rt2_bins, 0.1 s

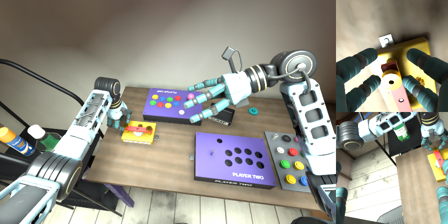R 403 -110 380, 7 89 -45, 85 -29 -44, 112, tips 19 -66 131, 19 66 131, -19 66 131, -19 -66 131. L 576 151 84, 0 0 -100, 85 -52 0, 32, tips 19 24 131, 19 -24 131, -19 -22 130, -19 21 130. Base. Head -7 50. Camera 130 -10 681, 63 -8 -77, -12 -99 0

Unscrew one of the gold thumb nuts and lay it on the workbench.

0 128 128 128 128 128 128 0 128 128 128 128 128 128 128 128 128 128 128 128 128 129 127 128 128 126 182 128 128 128 128 128 128 128 128 128 128 128 128 128 128 128 128 128
